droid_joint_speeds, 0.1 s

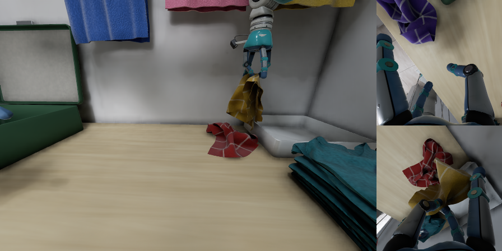R joints 104 56 -98 56 -65 89 -55, 589 -356 1039, 0 0 -100, -29 -96 0, 0, tips 0 0 122, 82 0 119, 0 13 122, -76 0 122. L joints 94 76 -86 112 -77 81 53, 433 301 971, 0 0 -100, 100 0 0, 43, tips 0 29 123, 96 0 108, 0 -28 124, -95 0 110. Torso joints 404. Base. Head -14 20. Camera 168 -22 1037, 91 -23 -34, -24 -97 0

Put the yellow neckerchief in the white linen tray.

[-0.07, 0.22, 0.00, 0.09, -0.04, -0.03, -0.14, 1.00, 0.000, 0.000, 0.000, 0.000, 0.000, 0.000, 0.000, 0.000, 0.000, 0.000, 0.000, 0.000, 0.00, 0.00, 0.00, 0.00, 0.00, 0.00, 0.00, 0.65, 0.000, 0.000, 0.000, 0.000, 0.000, 0.000, 0.000, 0.000, 0.000, 0.000, 0.000, 0.000, 0.000, 0.000, 0.000, 0.00, 0.00, 0.00]
